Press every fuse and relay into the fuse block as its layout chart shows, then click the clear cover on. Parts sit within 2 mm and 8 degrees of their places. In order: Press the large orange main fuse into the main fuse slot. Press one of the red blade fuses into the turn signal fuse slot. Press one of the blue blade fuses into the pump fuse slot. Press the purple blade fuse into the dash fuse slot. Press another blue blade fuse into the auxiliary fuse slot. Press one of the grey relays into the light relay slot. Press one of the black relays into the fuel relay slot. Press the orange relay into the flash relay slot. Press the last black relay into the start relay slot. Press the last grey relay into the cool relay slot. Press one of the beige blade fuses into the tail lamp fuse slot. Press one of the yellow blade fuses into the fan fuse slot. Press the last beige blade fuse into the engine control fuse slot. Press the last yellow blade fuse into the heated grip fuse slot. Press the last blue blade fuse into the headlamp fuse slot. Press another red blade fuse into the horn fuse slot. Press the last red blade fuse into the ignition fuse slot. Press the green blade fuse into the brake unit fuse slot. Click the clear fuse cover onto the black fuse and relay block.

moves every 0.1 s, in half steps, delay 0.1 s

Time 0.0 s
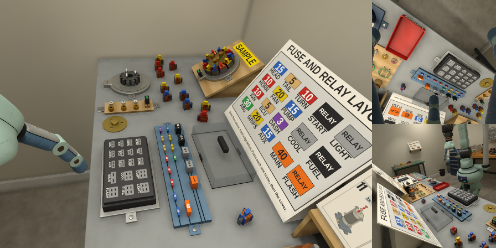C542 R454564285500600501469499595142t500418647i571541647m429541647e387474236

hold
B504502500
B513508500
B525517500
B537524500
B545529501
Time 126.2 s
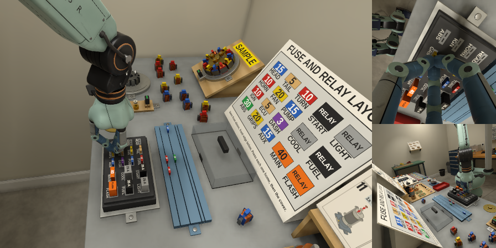C542 R462614353493600500597507522000t500493647i506503647m494504647e436487302

R497524499t500505497i494497497m505497497
Rt500505497i495498497
hold
Rm505498498
Rt500511494i487494493m513493493
R497516499t500518489i478489485m522488485
R497502499t500512492i485492490m515492490
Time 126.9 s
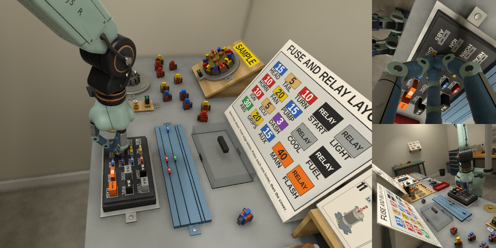C542 R462614353494600500597506522000t500493647i506503646m494503646e437488302

R501486502t500500497i498500497m502500497
R524480523t500490500i508505500m492505500
R547482546t500490501i509505501m491505501
R565496563
R575504571
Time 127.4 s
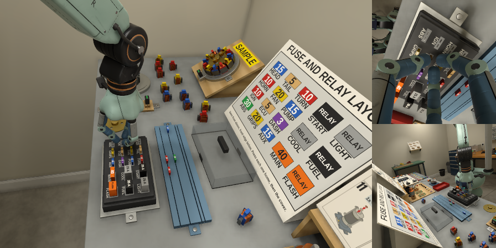C542 R468611360493600499597507522012t500485646i512507646m488507646e438489304

R577510572
R574512570
R570516567
R564518562
R551520548
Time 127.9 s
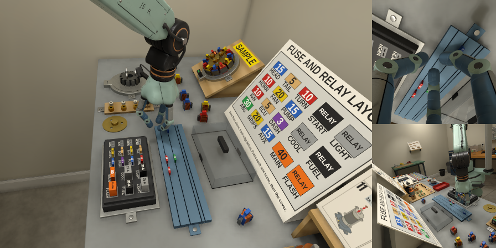C542 R488614379493600499597507522017t500483647i515508647m486508647e449504317

R534518533
R517512516
hold
R500500500
hold
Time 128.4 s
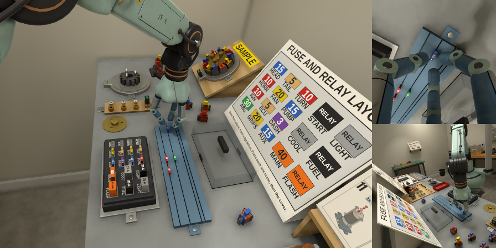C542 R494618385493600499597507522018t500483647i515508647m486508647e454514323

R500502500
R502518499
R502534499500498500500
R503532501
R502522499
hold
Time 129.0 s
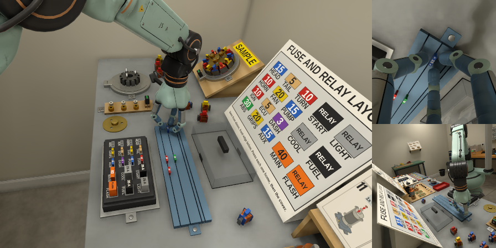C542 R495623385493600499597507523018t500483647i515508647m486508647e455516324

R500502500
hold
hold
Rt500506500i495498500m504498500
hold
Rt500506500i495497500m504498500
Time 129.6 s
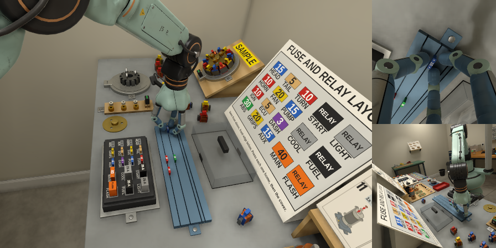C542 R495624384493600499597507523014t500486647i513508647m487508647e455517324

Rt500506500i495497500m505497500
Rt500508496i491494495m509495495
Rt500522486i474484479m526484480
Rt500534472i462477459m537477460
Rt500537468i463476456m536477458
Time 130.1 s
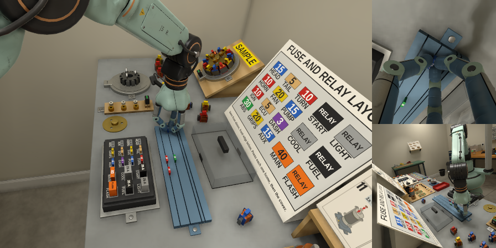C542 R495624384493600499597507523001t500490647i505505645m494505644e455517324

R500498500i463477456m536477457
R500482500t500536470m536477458
R496466498
R482462483
R466466464
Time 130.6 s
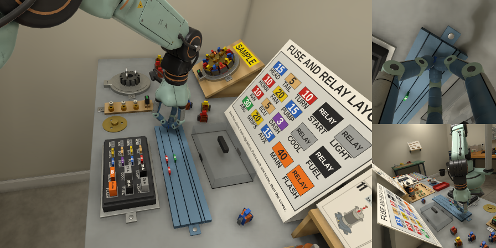C542 R494619384493600499597507523000t500491645i504505644m495505643e454515323

R452472449
R446480444500502500500
R448486443
R451492448
R463500459
